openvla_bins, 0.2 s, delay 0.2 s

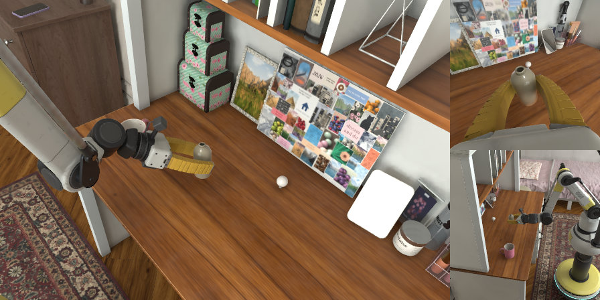R -47 27 907, 83 20 53, 34 57 -75, 42. Camera 807, 8 -71 -70

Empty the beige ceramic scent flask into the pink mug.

94 114 136 104 135 124 75
